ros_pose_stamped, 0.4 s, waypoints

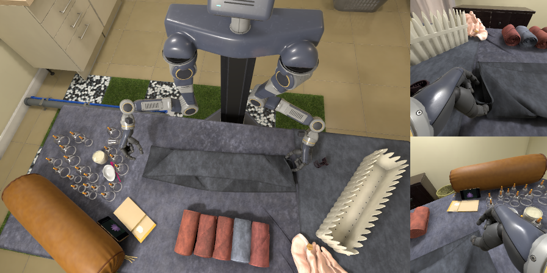R 383 -431 155, 43 56 -71, 75 -66 -6, 17, tips 15 24 124, 15 69 125, 6 44 74, -10 40 66, -22 39 60. L 278 331 15, 23 -54 -81, -89 -45 4, 37, tips 15 -11 124, 15 -83 125, 7 -43 75, -10 -40 66, -22 -39 60. Camera 653 18 1135, -38 -13 -92, -16 99 -7
right_pose: {position: {x: 0.3831, y: -0.4309, z: 0.1547}, orientation: {x: -0.848, y: -0.367, z: -0.335, w: 0.183}}
right_gripper: {position: 0.0173}
right_thumb: {thumb_x: 0.0148, thumb_y: 0.0243, thumb_z: 0.1242}
right_index: {index_x: 0.0151, index_y: 0.0695, index_z: 0.1252}
right_middle: {middle_x: 0.0064, middle_y: 0.0436, middle_z: 0.0741}
right_ring: {ring_x: -0.0102, ring_y: 0.0404, ring_z: 0.0660}
right_little: {little_x: -0.0216, little_y: 0.0392, little_z: 0.0597}
left_pose: {position: {x: 0.2776, y: 0.3312, z: 0.0154}, orientation: {x: 0.812, y: -0.495, z: 0.253, w: 0.179}}
left_gripper: {position: 0.0371}
left_thumb: {thumb_x: 0.0147, thumb_y: -0.0109, thumb_z: 0.1241}
left_index: {index_x: 0.0151, index_y: -0.0827, index_z: 0.1253}
left_middle: {middle_x: 0.0065, middle_y: -0.0434, middle_z: 0.0747}
left_ring: {ring_x: -0.0096, ring_y: -0.0401, ring_z: 0.0663}
left_little: {little_x: -0.0216, little_y: -0.0390, little_z: 0.0599}

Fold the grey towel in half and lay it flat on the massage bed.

right_gripper: {position: 0.0175}
right_thumb: {thumb_x: 0.0150, thumb_y: 0.0233, thumb_z: 0.1247}
right_index: {index_x: 0.0146, index_y: 0.0697, index_z: 0.1248}
right_middle: {middle_x: 0.0064, middle_y: 0.0437, middle_z: 0.0738}
right_ring: {ring_x: -0.0103, ring_y: 0.0404, ring_z: 0.0661}
right_little: {little_x: -0.0213, little_y: 0.0386, little_z: 0.0589}
left_pose: {position: {x: 0.2833, y: 0.3317, z: 0.0154}, orientation: {x: 0.802, y: -0.512, z: 0.248, w: 0.181}}
left_gripper: {position: 0.0449}
left_thumb: {thumb_x: 0.0147, thumb_y: -0.0043, thumb_z: 0.1241}
left_index: {index_x: 0.0150, index_y: -0.0890, index_z: 0.1253}
left_middle: {middle_x: 0.0065, middle_y: -0.0433, middle_z: 0.0747}
left_ring: {ring_x: -0.0097, ring_y: -0.0409, ring_z: 0.0659}
left_little: {little_x: -0.0215, little_y: -0.0391, little_z: 0.0600}
